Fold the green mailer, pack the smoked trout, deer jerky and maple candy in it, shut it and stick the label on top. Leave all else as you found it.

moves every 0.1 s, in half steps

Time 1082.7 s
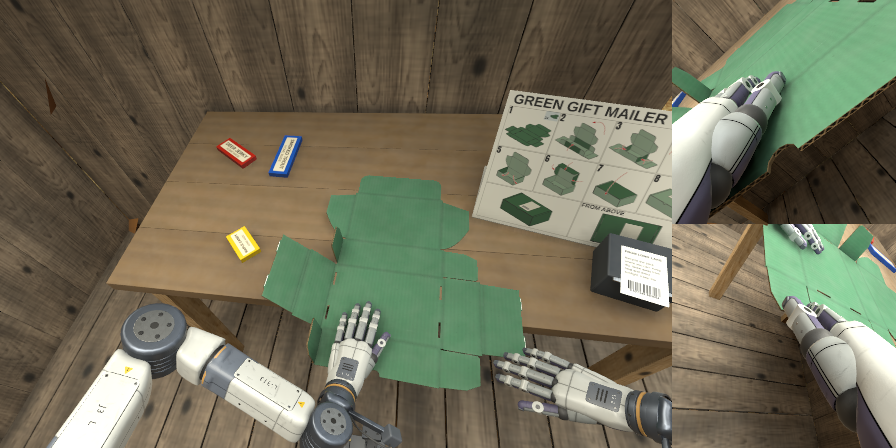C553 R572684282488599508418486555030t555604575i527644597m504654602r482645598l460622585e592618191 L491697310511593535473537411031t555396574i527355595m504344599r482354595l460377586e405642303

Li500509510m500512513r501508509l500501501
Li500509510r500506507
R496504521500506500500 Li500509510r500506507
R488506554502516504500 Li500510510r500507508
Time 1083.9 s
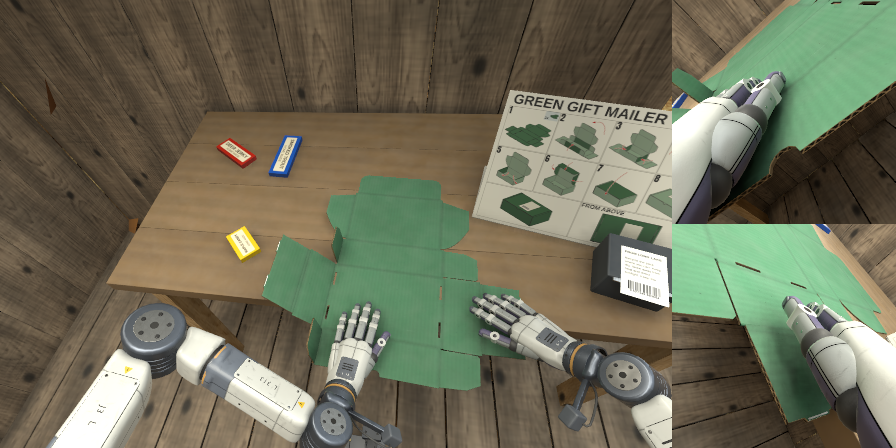C553 R564692312484597520440474576030t555604575i527644597m504654602r482645598l460622585e592629207 L491697310511593536474538411030t555396574i527356596m504346601r482355597l460377585e405642303

R500546507 Li499510511m500514514r500506506
R501546503500502500500m500501499
R500546504i500499501 L497526501r500506507
R500538512494498499500i499496504m499497504 L498526503485498505500i500509509m500514514r500507507
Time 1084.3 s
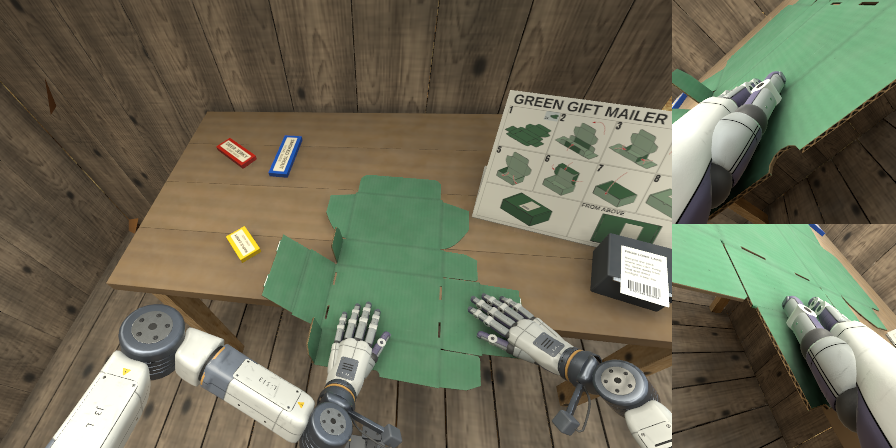C553 R564697312482595525441469575034t555604575i528648591m506659595r483649593l461623584e592631208 L491697310511593536474537411030t555396574i527356597m504346601r482355598l460377585e405641303

R501532522490494496500m499495506l500499501 L498526511485496505500i500510510r500506506
R500530533487494494500i498496505m498494507r498495506 L498528518485496505500m500514513r500507506
R501528540485494493500i498494508 L500528523483494504500m500513512
R500528542484494495500i498493509m498493508r498494507l499500501 L500528526482492505500m500513512
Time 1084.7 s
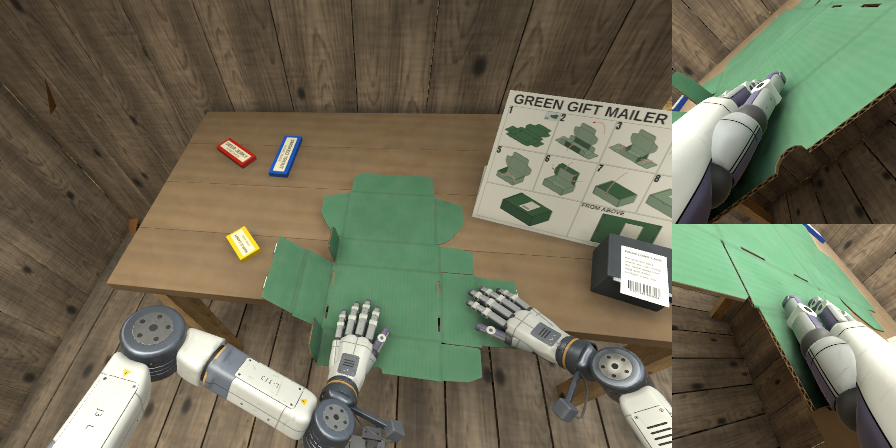C553 R564697318481595526438468572033t555604574i528647592m505658596r483648593l460623584e590635213 L491696312510592537477538411028t555396574i528358599m505348603r483357599l460377585e405642303

R500528538484494495500i498493509m498491511r498493508 L498530525i498509508r500506506
R500530531485494493500i498494508m498490511 L497530524482496505500r500506506
R501530522i498493508m498490511r498493508 L497530520482496505500
Rm498491509r498493508 Li498507506m499511510
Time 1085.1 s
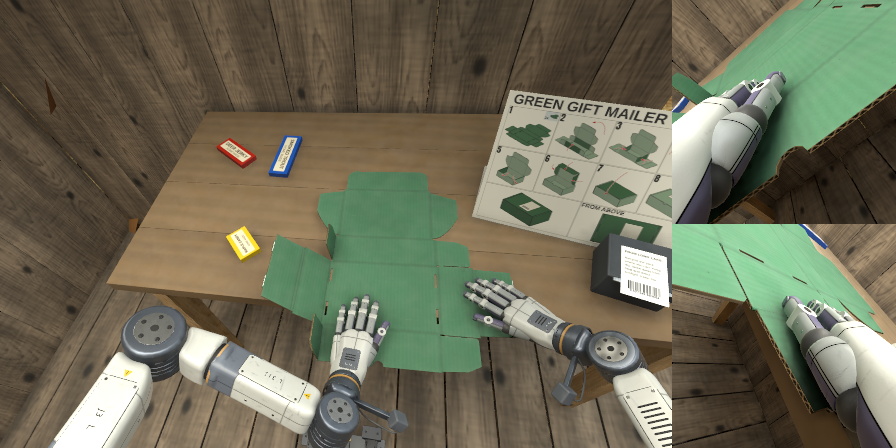C553 R564696323479594526436467570032t555604575i527646594m505656598r482647595l460623585e589638219 L491696314509592537479539410027t555396574i527359599m505348604r483358600l460377585e406642303

Rm498492509r499492508 Lr500505505
Ri498492509m498492509r499493508
Li498506506m499510510r500504505
Ri498492509m498491510r498493508 L496526510483500504500i498505506r500504504
R503534499i498492509m498491510 L499508506489500503500m499510509r499503503
R503534492i498491509m498490511 L500488500494500501500i498506506m499510509r499502502e500484504
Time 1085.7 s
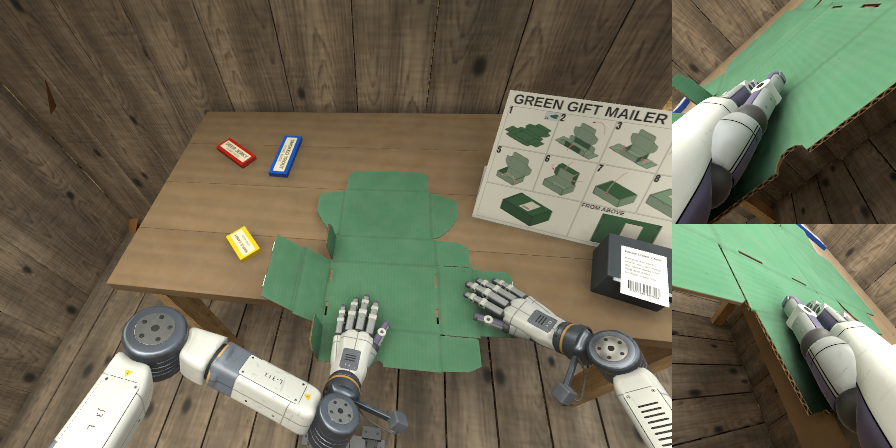C553 R564696323479594526436467569031t555604575i527645595m505655599r482645597l460623585e589638219 L491696314509592538479539410027t555396574i527359600m505349605r483358600l460377585e406642303

R503534492 L501480487489504503500m499508507r499502502
R503534492i498491509m498489512 L501482472483506504500i499501501m499507506r500498498
Ri498491510m498488512r499493507 L500506477483504504500i501495495m500505504r500496496
R505530496i498490510m499488513 L501530491i501494493m500501501
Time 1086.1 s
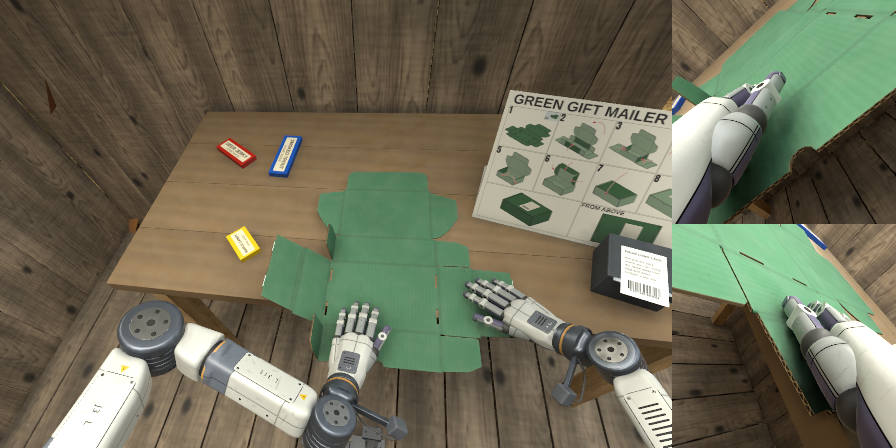C553 R564696323479594526436467570031t555604575i526645595m504655600r481646597l460623585e589637218 L491693310508594532476533409023t555396574i525362602m503355609r482357600l460377585e406640304

R504506500487500494500i499490510m499487513 L503546499494502501500i501495495m501502502
R506478499493498496500r500493507 L503550502i501497497m501503503e500518496
R508458486495496497500i500492508m500489511 L502542504m502505506r501500500
R513448468496492495500m500492507r501501499e511462474 Lm503506508l500499499
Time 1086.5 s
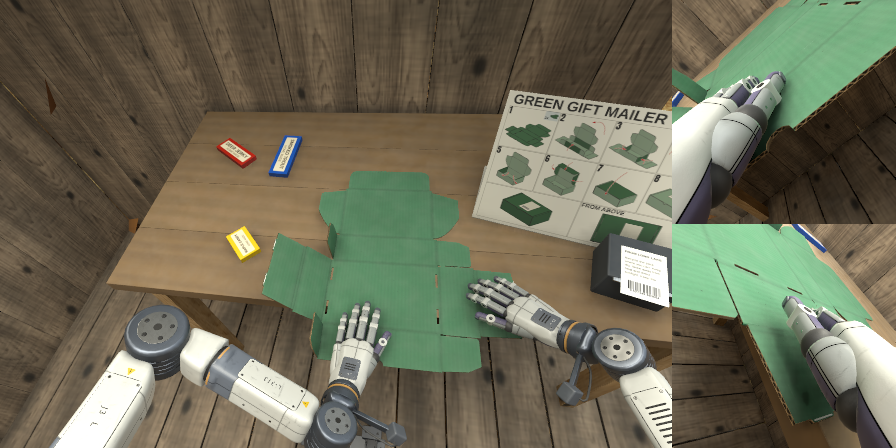C553 R564691321479595525435468569021t555604575i525635605m503644611r481639604l460623585e590635216 L491697309510593535476536410033t555396574i526353593m502343597r481352593l460376584e406643303

R519460439493486493500i501506495m501505496r501505495 Lm504507509
R525484412489482491500i501508492m501508493r501506494 Li502504505m504509511r501504505
R529498398487478490500m501508492 Lm504511513r501505506l500501501
R529498398487478490500i501503496m501505494 Li502505506m504512513l500502502
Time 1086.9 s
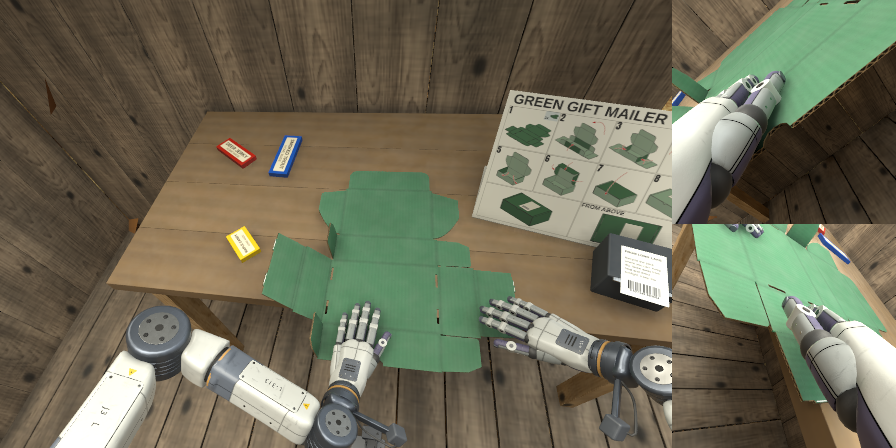C553 R569685304483597517426476562027t555604575i526642599m504650606r482644598l460623585e592626205 L491698309510593536477537410033t555396574i526353592m503343597r482352593l460375583e407643303

R529496398486478489500 Li502506507m504513514r501506507l500501501
R526498405487480490500 Lt500501501i502506508r501506508l500502502
R517500440492486495500m500501499 Li502507508m505513514r501507508l500503502
Li502508508m505513514l500503502
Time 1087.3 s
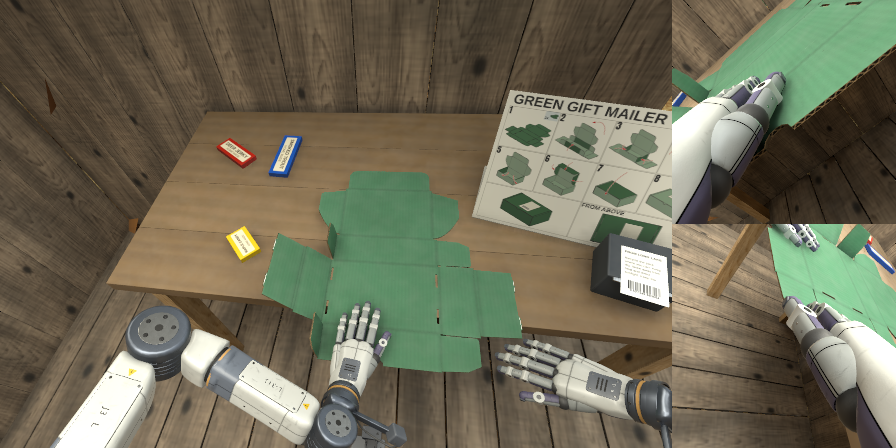C553 R574684285488599509416486553029t555604575i527643597m504653602r482645598l460623585e592620194 L491697310510593536477538410032t555396575i527354594m503344598r482353595l460377584e407643303

R503504502 Li502508508m505514514r501508508l500503502
Lm505514514r501508508l500503503
Lt500499500m504514514r501508508l499502502
Lm504514514
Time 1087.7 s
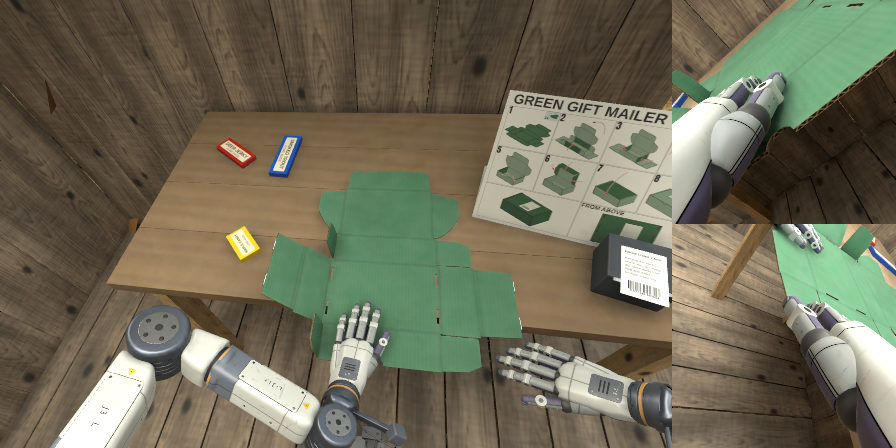C553 R574684284488599508416486553029t555604575i527643597m504653602r482645598l460623585e592620194 L491697310510592537477538410031t556397575i527356595m504345600r483354596l460379585e407643303

Li501507508m505515514r501508508l499501502
R501504506 Lt501500500r501508509l500501502
Lt500500499m505515515r501507508
R502504504 Li501507508r501508509l500502502
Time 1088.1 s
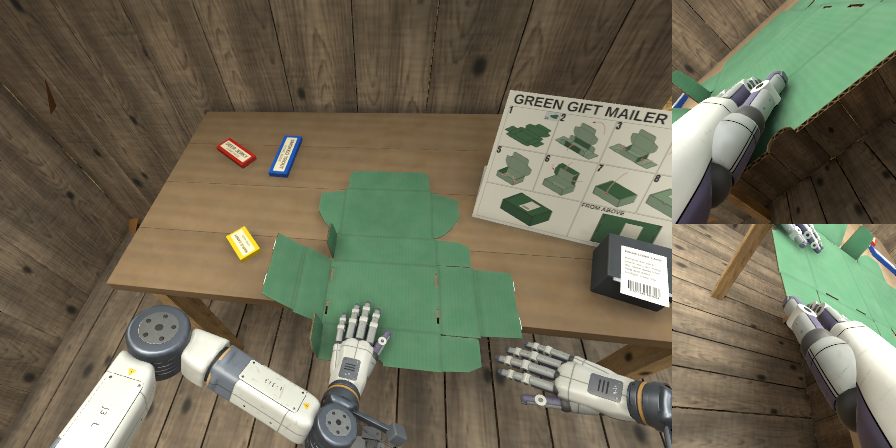C553 R574684285488599508416486553029t555604575i527643597m504653602r482645598l460623585e592620194 L491697310510592537477538411031t557397574i527356596m504346601r483355597l460378586e407642303

Lt497499500m505515515r500508509l500501502
Lt498499500i501508508m505516515
Lt498499500i501506507l499500500
R500520504 Lt501500500i500507507r500507508
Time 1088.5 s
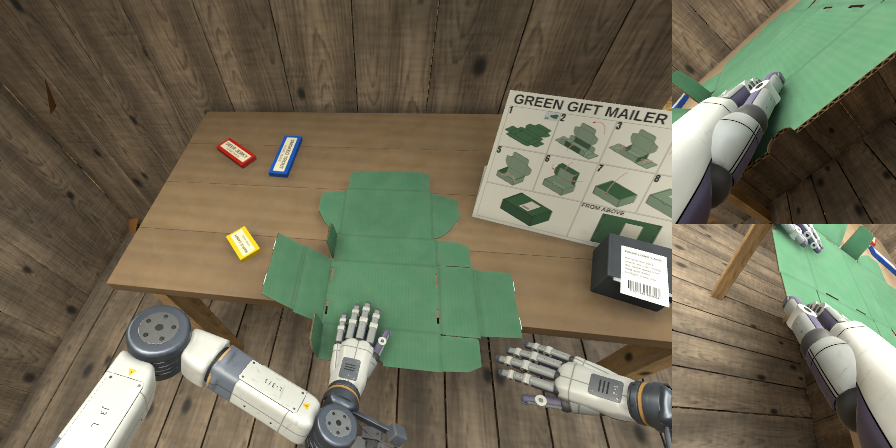C553 R574684285488599508416486553029t555604575i527643597m504653602r482645598l460623585e592620194 L491697310510592537477539411029t554395574i527356597m504346601r483355597l460378587e407642303

R492548505 Li500506506r500507507
R485568505498502499500 Ll500499499
R481572504 Lt501501500i500507507
R471550505 Lm505516515r500508508
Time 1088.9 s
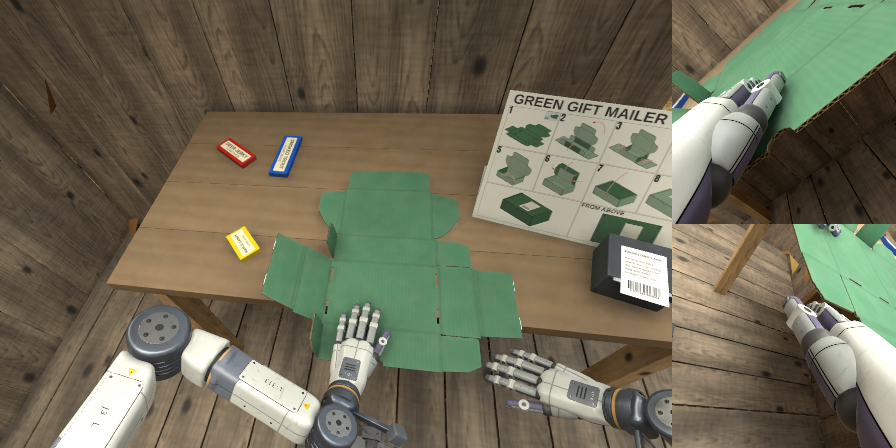C553 R571697285489599507417487554029t555604575i527643597m504653602r482645598l460623585e592622196 L491697310510592537477539411030t556396574i527356597m504346601r482355597l460377585e407642303

R458516507 Lt500500501
R460484508 Lm505517515
R474462507
R484452507
